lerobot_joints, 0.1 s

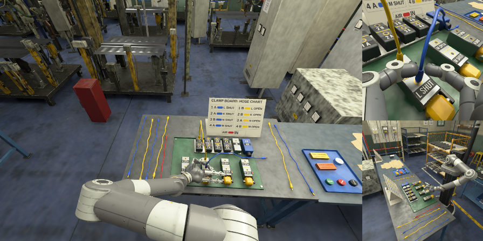R joints -66 89 -35 124 112 -29 110, 470 -133 99, 43 -83 -34, -87 -49 9, 8, tips 0 -19 158, 30 121 160, 0 13 160, -30 120 161. Torso joints 981. Base. Head -13 45. Camera 19 139 992, 69 -16 -71, -22 -97 0
{"j1.pos": -65.7, "j2.pos": 88.7, "j3.pos": -35.2, "j4.pos": 123.8, "j5.pos": 111.6, "j6.pos": -29.4, "j7.pos": 109.7, "grip.pos": 6, "thumb_x.pos": 0.0, "thumb_y.pos": -18.9, "thumb_z.pos": 158.5, "index_x.pos": 30.3, "index_y.pos": 121.3, "index_z.pos": 160.0, "middle_x.pos": 0.0, "middle_y.pos": 12.8, "middle_z.pos": 160.4, "ring_x.pos": -30.3, "ring_y.pos": 119.9, "ring_z.pos": 161.2, "t1.pos": 980.6, "forward.pos": 0.0, "left.pos": 0.0, "turn_left.pos": 0.0, "pan.pos": -12.9, "tilt.pos": 45.2}

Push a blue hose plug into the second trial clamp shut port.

{"j1.pos": -65.7, "j2.pos": 88.7, "j3.pos": -35.2, "j4.pos": 123.8, "j5.pos": 111.5, "j6.pos": -29.3, "j7.pos": 109.7, "grip.pos": 4, "thumb_x.pos": 0.0, "thumb_y.pos": -20.6, "thumb_z.pos": 158.3, "index_x.pos": 30.3, "index_y.pos": 124.9, "index_z.pos": 156.5, "middle_x.pos": 0.0, "middle_y.pos": 7.8, "middle_z.pos": 160.4, "ring_x.pos": -30.3, "ring_y.pos": 123.9, "ring_z.pos": 157.6, "t1.pos": 980.6, "forward.pos": -0.1, "left.pos": 0.0, "turn_left.pos": 0.0, "pan.pos": -12.9, "tilt.pos": 45.2}
